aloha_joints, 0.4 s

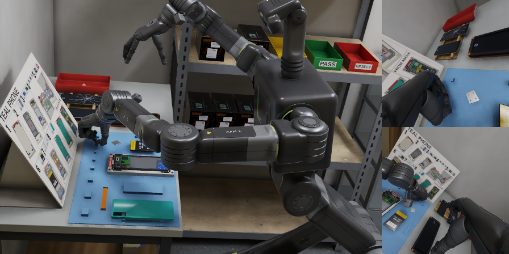R joints 120 57 -73 118 -96 97 -120, 451 -225 253, 0 0 -100, 100 0 0, 96, tips 15 -12 123, 21 106 124, 4 106 125, -13 107 122, -28 104 102. L joints 94 5 -90 68 74 -52 20, 598 -113 6, 0 0 -100, -68 73 0, 1, tips 18 -34 106, 19 -57 107, 7 -44 72, -10 -40 64, -21 -39 58. Torso joints 194. Base. Camera 548 1324 886, -15 -86 -48, -99 11 11
[1.637, 0.095, -1.578, 1.186, 1.294, -0.910, 0.351, 0.01, 0.018, -0.034, 0.106, 0.019, -0.057, 0.107, 0.007, -0.044, 0.072, -0.010, -0.040, 0.064, -0.021, -0.039, 0.058, 2.093, 0.996, -1.281, 2.064, -1.670, 1.694, -2.100, 1.00, 0.015, -0.012, 0.123, 0.021, 0.106, 0.124, 0.004, 0.106, 0.125, -0.013, 0.107, 0.122, -0.028, 0.104, 0.102, 0.194, 0.000, 0.000, 0.000]

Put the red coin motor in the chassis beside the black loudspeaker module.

[1.652, 0.108, -1.563, 1.209, 1.304, -0.924, 0.347, 0.00, 0.018, -0.037, 0.105, 0.019, -0.053, 0.106, 0.007, -0.044, 0.068, -0.010, -0.041, 0.060, -0.021, -0.040, 0.055, 2.093, 0.995, -1.281, 2.064, -1.670, 1.694, -2.100, 1.00, 0.015, -0.012, 0.123, 0.021, 0.106, 0.124, 0.004, 0.106, 0.125, -0.013, 0.107, 0.122, -0.028, 0.104, 0.102, 0.194, 0.000, 0.000, 0.000]
